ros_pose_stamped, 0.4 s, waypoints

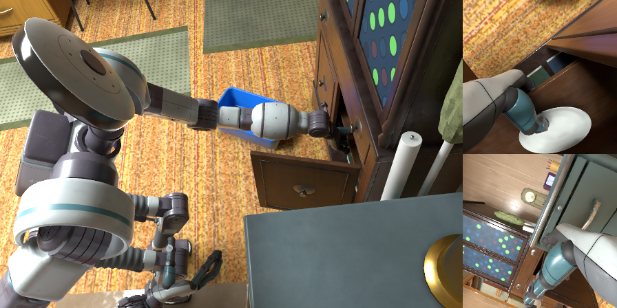R 283 -153 718, 37 90 22, 92 -38 -1, 119, tips 21 -14 152, 30 130 154, 6 130 155. L 920 356 395, 96 -4 -26, 26 -1 96, 47, tips 22 -25 153, 30 -91 155, 6 -94 154. Camera 524 -525 1778, -9 54 -84, 99 -5 -14
right_pose: {position: {x: 0.2834, y: -0.1528, z: 0.7181}, orientation: {x: -0.521, y: -0.346, z: -0.647, w: 0.436}}
right_gripper: {position: 0.1190}
right_thumb: {thumb_x: 0.0213, thumb_y: -0.0136, thumb_z: 0.1519}
right_index: {index_x: 0.0299, index_y: 0.1296, index_z: 0.1536}
right_middle: {middle_x: 0.0058, middle_y: 0.1303, middle_z: 0.1545}
left_pose: {position: {x: 0.9200, y: 0.3564, z: 0.3952}, orientation: {x: 0.575, y: 0.549, z: 0.420, w: 0.437}}
left_gripper: {position: 0.0472}
left_thumb: {thumb_x: 0.0218, thumb_y: -0.0246, thumb_z: 0.1531}
left_index: {index_x: 0.0300, index_y: -0.0909, index_z: 0.1545}
left_middle: {middle_x: 0.0060, middle_y: -0.0936, middle_z: 0.1542}

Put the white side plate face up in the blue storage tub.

right_pose: {position: {x: 0.2831, y: -0.1527, z: 0.7190}, orientation: {x: -0.518, y: -0.348, z: -0.646, w: 0.440}}
right_thumb: {thumb_x: 0.0212, thumb_y: -0.0135, thumb_z: 0.1519}
right_index: {index_x: 0.0300, index_y: 0.1295, index_z: 0.1536}
right_middle: {middle_x: 0.0057, middle_y: 0.1302, middle_z: 0.1545}
left_pose: {position: {x: 0.9112, y: 0.3558, z: 0.3932}, orientation: {x: 0.578, y: 0.546, z: 0.417, w: 0.440}}
left_gripper: {position: 0.0431}
left_thumb: {thumb_x: 0.0218, thumb_y: -0.0271, thumb_z: 0.1534}
left_index: {index_x: 0.0300, index_y: -0.0892, index_z: 0.1549}
left_middle: {middle_x: 0.0060, middle_y: -0.0919, middle_z: 0.1544}
